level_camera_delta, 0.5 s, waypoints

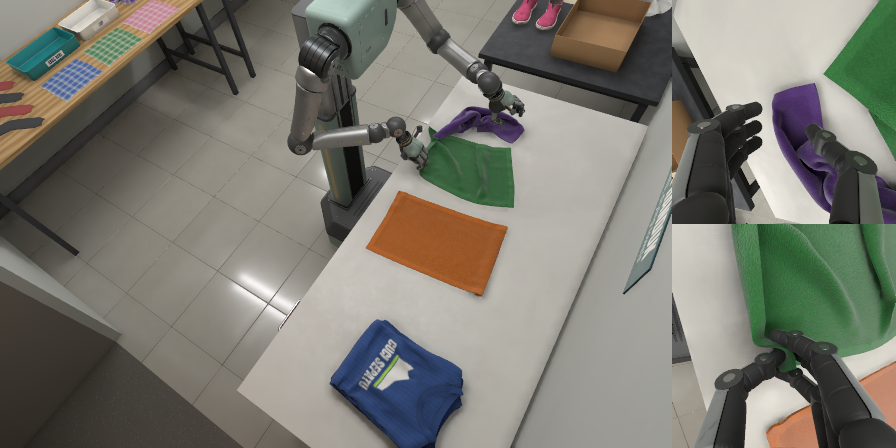R 154 1419 1153, 43 90 -4, 76 -39 -52, 0, tips 0 -7 142, 23 -5 144, 0 11 149, -23 -7 141. L 511 1341 1290, 49 87 10, -81 49 -31, 50, tips 0 35 145, 23 -33 147, 0 -33 147, -23 -33 147. Base. Camera 2266, -12 84 53, 99 14 0

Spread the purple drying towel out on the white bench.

R500500500t500516490i500492495m500479490r500500500 L515518490491478526501t500500500i500501500m500501500r500500500 B500500500
